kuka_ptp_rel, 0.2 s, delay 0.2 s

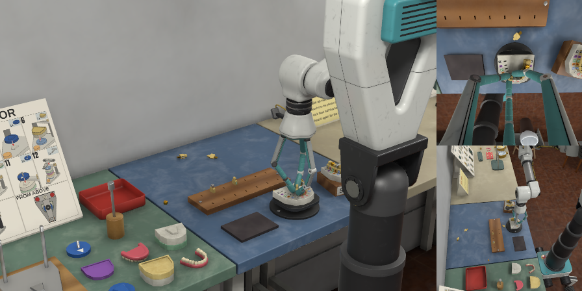R joints 73 47 -116 131 54 -72 -147, 368 -130 65, 1 0 -100, -49 -87 0, 7, tips 0 -4 199, 12 6 199, -12 6 199. Torso joints 514. Base. Camera -753 878 869, 74 -52 -42, -58 -82 -1

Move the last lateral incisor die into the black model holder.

PTP_REL {A1 -0.13, A2 -0.12, A3 -0.03, A4 -0.32, A5 -0.06, A6 0.16, A7 -0.10}
GRIP(0.0)
